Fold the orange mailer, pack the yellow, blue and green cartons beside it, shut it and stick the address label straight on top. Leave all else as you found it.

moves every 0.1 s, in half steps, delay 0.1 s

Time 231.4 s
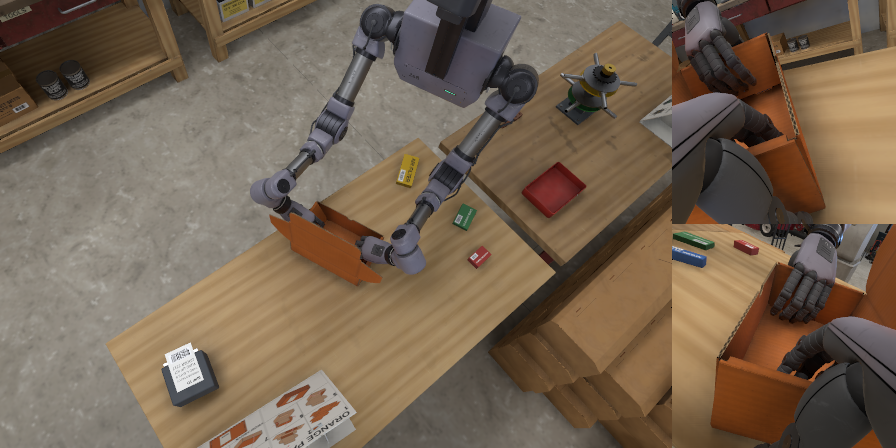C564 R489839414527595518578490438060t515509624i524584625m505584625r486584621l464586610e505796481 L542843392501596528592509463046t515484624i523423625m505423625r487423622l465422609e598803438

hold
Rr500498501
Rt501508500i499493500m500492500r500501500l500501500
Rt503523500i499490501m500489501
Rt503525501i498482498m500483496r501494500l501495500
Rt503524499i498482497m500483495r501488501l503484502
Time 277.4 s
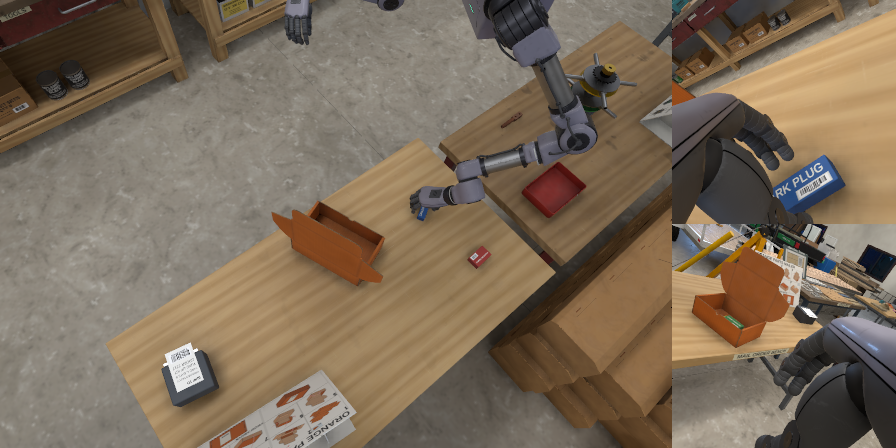C564 R483767551515595473478476405046t515516624i523577626m505577625r486577622l465578610e553754593 L590841433500600500593500463048t515485624i523422626m505421625r486421621l465421609e668737435

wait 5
L502500499
hold
hold
hold
Lt500496500i500504500m500503500r500503500l501503500
Lt500495500i499505500m500505500r500505500l501504500
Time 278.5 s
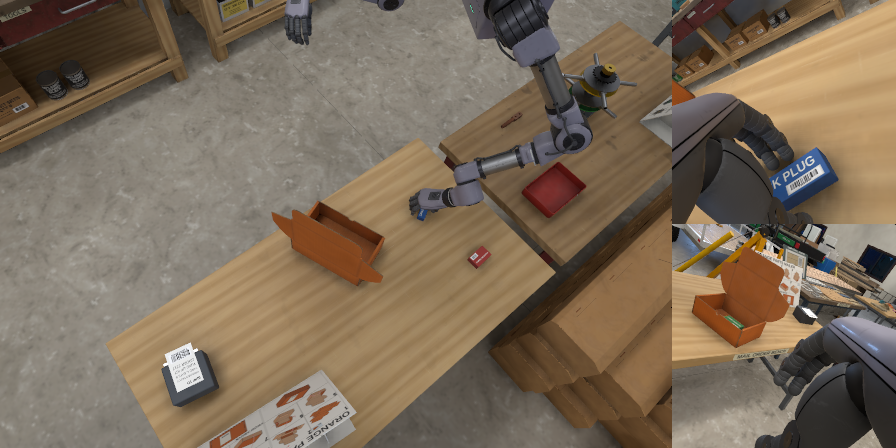C564 R483767551516595473478476405046t515516624i523577626m505577625r486577622l465578610e553754593 L590844433500600500593500463048t515485624i523422626m505421625r486421621l465421609e667738437

Lt500495500i499505500m500505500l501504500
Lt500496500i499506500m500505500r500505500l501504500
Lt500496500i499506500m500505500r500505500l501504500
Lt500496500i499506500m500505500l501504500
Lt500496500i499506500m500505500r500504500l501504500
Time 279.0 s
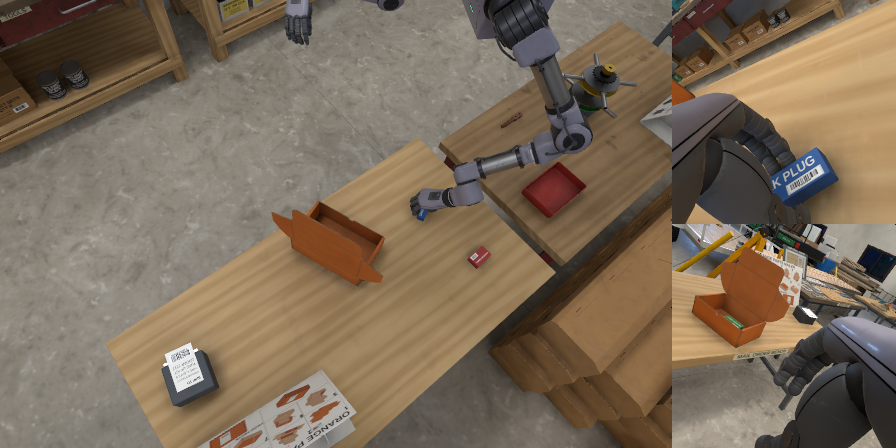C564 R483767551516595473478476405046t515516624i523577626m505577625r486577622l465578610e553754593 L590844433500600500593500463033t515478624i522431626m505429625r487429621l467427609e667738437

Lt500496500i499506500m500505500r500505500l501505500
Lt500496500i499506500m500505500l501505500
Lt500495500i499507500m500505500r500504500l501505500
Lt500500499i500501499m500505500r500504500l501505500
Lt500498500i500503499m500501500r500505500l501506500
